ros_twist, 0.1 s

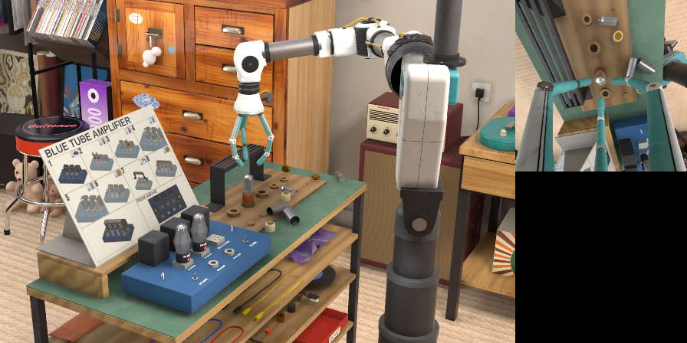R 450 -460 148, 0 0 -100, -40 92 1, 45, tips 0 -29 199, 25 15 199, -25 14 199. Base. Camera 149 1747 992, 12 -92 -37, -99 -13 1

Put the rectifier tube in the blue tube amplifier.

twist: {linear: {x: 0.000, y: 0.000, z: 0.000}, angular: {x: 0.00, y: 0.00, z: 0.00}}
gripper: {position: 0.046}
thumb: {thumb_x: 0.000, thumb_y: 0.000, thumb_z: 0.000}
index: {index_x: 0.000, index_y: 0.000, index_z: 0.000}
middle: {middle_x: 0.000, middle_y: 0.000, middle_z: 0.000}
cmd_vel: {linear: {x: 0.000, y: 0.000}, angular: {z: 0.00}}
